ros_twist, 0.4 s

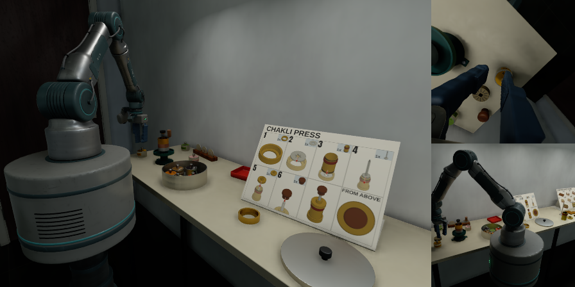R 546 -152 103, -2 0 -100, 64 77 -1, 29. Base. Camera -799 -280 420, 94 -22 -25, -23 -97 1

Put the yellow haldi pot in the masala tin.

twist: {linear: {x: 0.073, y: -0.003, z: -0.033}, angular: {x: 0.01, y: -0.02, z: -0.02}}
gripper: {position: 0.029}
cmd_vel: {linear: {x: 0.000, y: 0.000}, angular: {z: 0.000}}
